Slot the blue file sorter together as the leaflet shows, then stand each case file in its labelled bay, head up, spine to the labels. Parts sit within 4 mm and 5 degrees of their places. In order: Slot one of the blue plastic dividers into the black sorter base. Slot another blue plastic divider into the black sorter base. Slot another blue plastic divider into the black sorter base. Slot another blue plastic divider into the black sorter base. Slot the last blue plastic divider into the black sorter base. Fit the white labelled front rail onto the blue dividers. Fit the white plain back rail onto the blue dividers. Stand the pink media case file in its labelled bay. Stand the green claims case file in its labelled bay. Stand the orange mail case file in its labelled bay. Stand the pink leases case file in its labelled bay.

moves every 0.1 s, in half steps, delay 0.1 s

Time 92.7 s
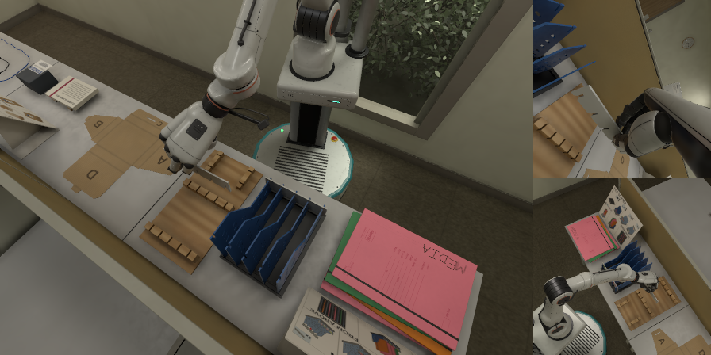C559 R441649349455587521451495413000t521556676i534576678m508576678r485560580l469560572e522534443

R565480419
R568486418
R568490418
R566492417
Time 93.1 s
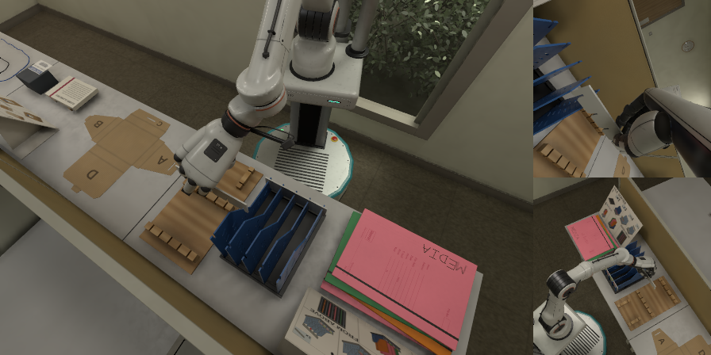C559 R455645331454586521450495413000t521556676i534576678m508576678r486561579l469560572e524537435

R563494417
R562494416
R558496411
R552500412
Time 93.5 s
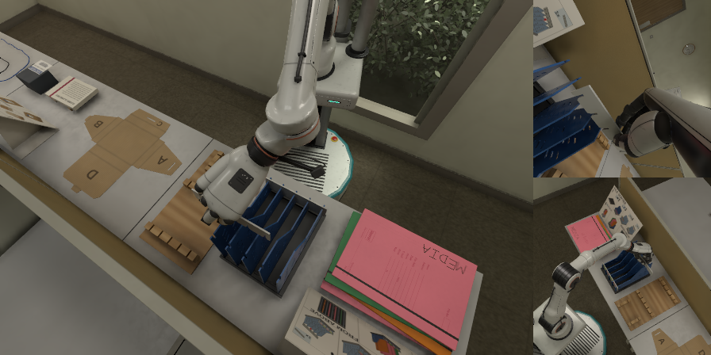C559 R469644312454586522450495413000t521556676i534576678m508576678r486561579l469560572e526542423

R538508419
R520510431497498500500
R505510452
R497508473
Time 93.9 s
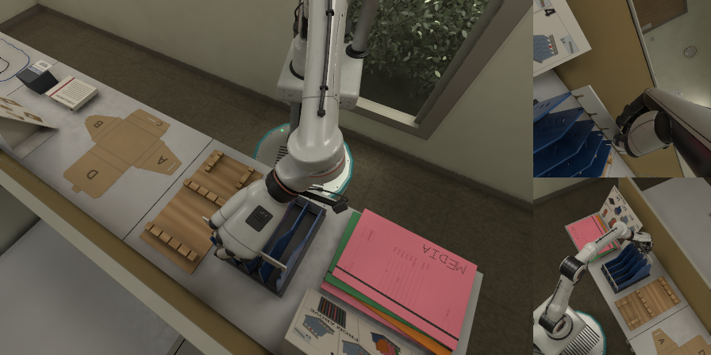C559 R476646295454586522450496413000t521556676i534576678m508576678r486561579l469560572e528551410

R494502491
R496498499
hold
hold
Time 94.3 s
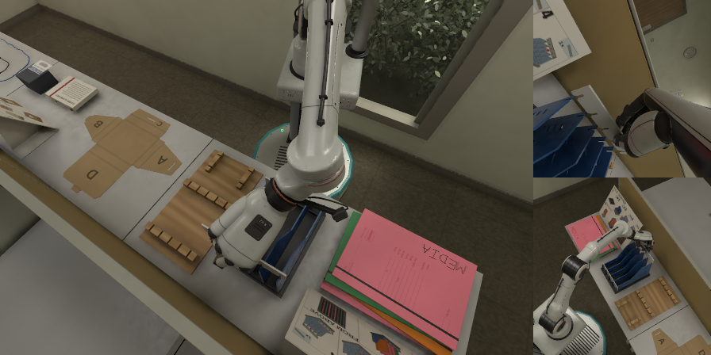C559 R476647293454586521451495413000t521556676i534576678m508576678r486561579l469560572e528554407

hold
hold
R498496503
hold
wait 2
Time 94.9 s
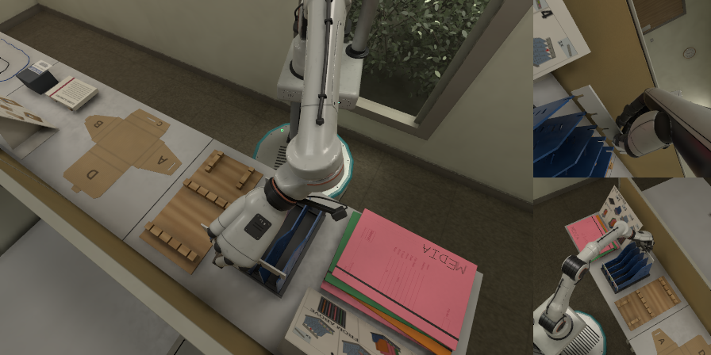C559 R475647293454586521451495413000t521556676i534576678m508576678r486561579l469560572e528554407

R498506503501502498500
R498516503
R499524502502502497500
R500524503501502498500
R500524503
